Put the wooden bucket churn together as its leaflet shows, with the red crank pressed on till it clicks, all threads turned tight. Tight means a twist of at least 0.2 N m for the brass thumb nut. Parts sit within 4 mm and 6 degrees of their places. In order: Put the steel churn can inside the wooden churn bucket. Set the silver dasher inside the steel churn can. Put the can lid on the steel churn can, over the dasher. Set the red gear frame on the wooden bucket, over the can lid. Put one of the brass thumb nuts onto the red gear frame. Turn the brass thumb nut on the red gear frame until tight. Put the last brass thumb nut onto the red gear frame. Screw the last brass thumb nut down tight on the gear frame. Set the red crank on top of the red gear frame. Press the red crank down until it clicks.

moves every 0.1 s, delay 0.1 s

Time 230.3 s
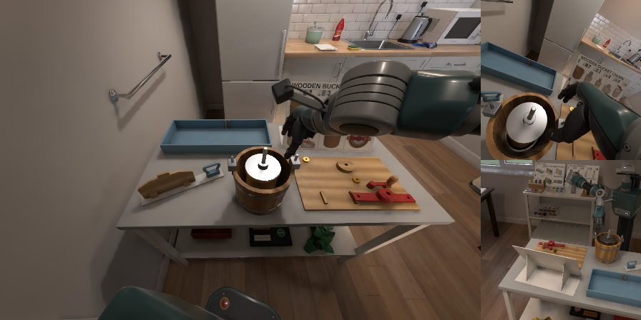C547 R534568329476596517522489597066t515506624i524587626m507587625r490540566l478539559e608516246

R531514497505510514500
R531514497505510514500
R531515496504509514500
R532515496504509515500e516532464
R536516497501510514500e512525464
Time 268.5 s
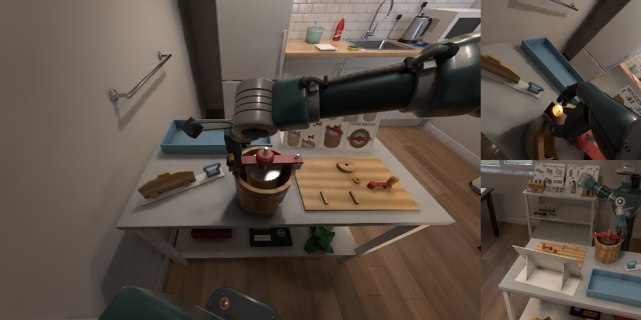C547 R496580329500600500474500597047t515515625i524578625m507577625r490540566l478540559e576507276

R499500499
hold
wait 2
R486500495
R476500490
R482500487
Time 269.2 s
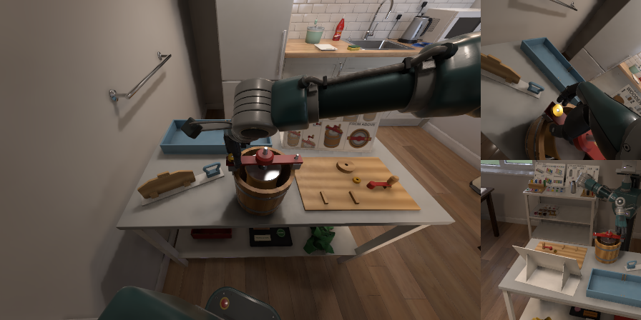C547 R492580328500600500474500597047t515515625i524578625m507577625r490540566l478540559e572506278

R497499487
R515499493e514498491
R525500501e521502489
R526501508e521505491
R519501510m498492498
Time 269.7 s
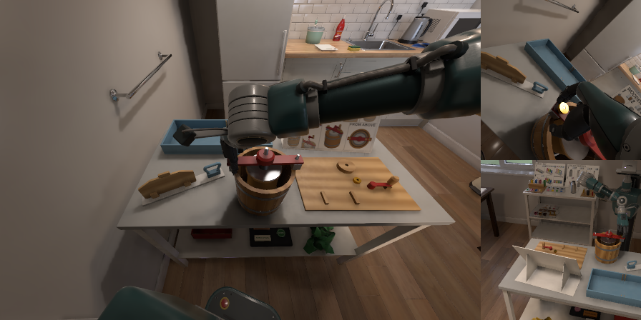C547 R496579325500600500474500597051t515515625i525581625m507582626r490540566l478540559e579506274

R503500509m499497499
R485500505i499496500
R473500497i500499500m500501500
R472500491
R484500488i500501500
